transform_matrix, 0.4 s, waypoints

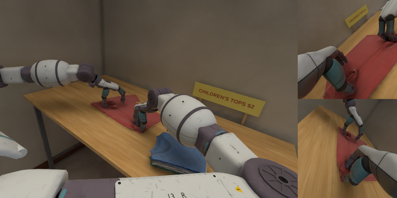R 726 -139 824, 0 1 -100, 58 81 1, 20, tips 22 37 153, 30 78 154, 5 78 154. L 825 108 841, 14 -10 -99, -84 52 -17, 89, tips 21 -3 153, 30 -113 154, 5 -113 155. Base. Camera 126 -459 1321, 81 38 -44, 47 -88 9
right matrix: -0.813 0.582 0.003 0.726 0.582 0.813 0.013 -0.139 0.005 0.013 -1.000 0.824; gripper: 0.020; thumb: 0.022 0.037 0.153; index: 0.030 0.078 0.154; middle: 0.005 0.078 0.154
left matrix: -0.527 -0.838 0.141 0.825 -0.850 0.518 -0.096 0.108 0.008 -0.170 -0.985 0.841; gripper: 0.089; thumb: 0.021 -0.003 0.153; index: 0.030 -0.113 0.154; middle: 0.005 -0.113 0.155
base: 0.000 0.000 0.000

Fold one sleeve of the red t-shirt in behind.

right matrix: -0.813 0.582 0.003 0.726 0.582 0.813 0.011 -0.140 0.004 0.011 -1.000 0.822; gripper: 0.010; thumb: 0.023 0.045 0.151; index: 0.030 0.073 0.152; middle: 0.005 0.075 0.153
left matrix: -0.527 -0.838 0.141 0.825 -0.850 0.518 -0.096 0.108 0.007 -0.170 -0.985 0.839
